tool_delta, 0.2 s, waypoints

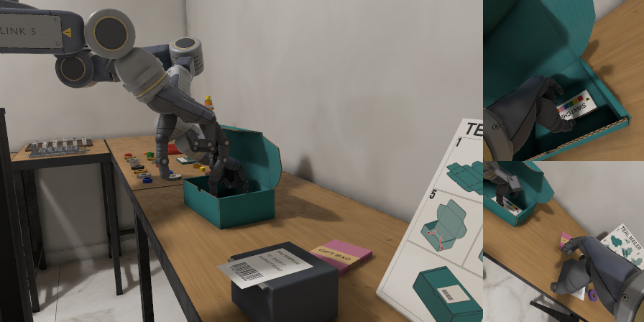R -87 140 665, 1 100 -1, 88 -1 47, 73, tips 15 3 124, 24 91 125, 7 91 125, -10 40 66, -21 39 59. L -35 292 999, 10 99 -1, -87 8 -48, 42, tips 15 -8 124, 15 -85 125, 6 -43 74, -10 -40 66, -21 -39 60. Base. Camera 1095, -1 20 98, 100 3 0

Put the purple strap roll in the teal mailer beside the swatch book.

R500500501500500500501i500500500m500500500r500500500l501500500 L502506462512499501501t500500500i500500500m500500499r500500500l500500500 B500500500
